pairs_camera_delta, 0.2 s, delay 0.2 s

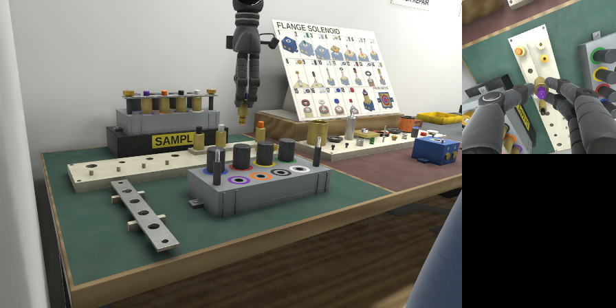R 32 -146 867, -4 96 29, 15 29 -94, 15, tips 0 -18 176, 15 20 178, -15 17 177. Base. Camera 268, 4 -96 -28

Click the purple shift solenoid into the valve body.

position x=-5 y=+25 z=-111 rotation rx=-1.1 ry=+0.1 rz=-0.4 grip=-14 thumb thumb_x=+0 thumb_y=+30 thumb_z=-16 index index_x=+0 index_y=-26 index_z=-11 middle middle_x=+0 middle_y=-25 middle_z=-11 | base forward=+0 left=+0 turn_left=+0.0
